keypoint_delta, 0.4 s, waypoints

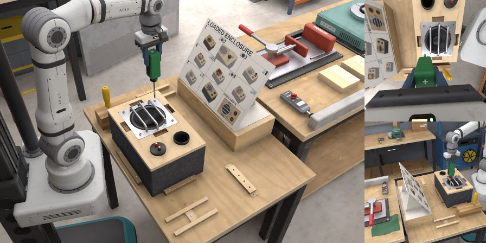R -92 772 1106, 0 100 0, -81 0 -58, 42. Base. Camera 1143, 1 70 71, 100 -2 0

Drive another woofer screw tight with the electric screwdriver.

R541468439489500492508500508 B500500500
